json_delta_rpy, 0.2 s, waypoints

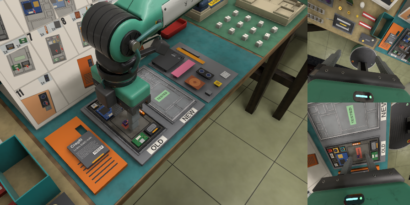R 515 -121 40, 0 0 -100, -97 24 0, 43. L 499 184 234, 0 0 -100, 0 -100 0, 110. Camera 306 128 467, 31 -56 -77, -87 -49 1

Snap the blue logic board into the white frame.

{"right": {"position": {"x": 4.1, "y": -0.7, "z": 5.9}, "rotation": {"roll": 0.1, "pitch": -0.1, "yaw": 0.0}, "grip": 0.41}, "left": {"position": {"x": 0.0, "y": -0.1, "z": 0.0}, "rotation": {"roll": 0.0, "pitch": -0.1, "yaw": 0.0}}}
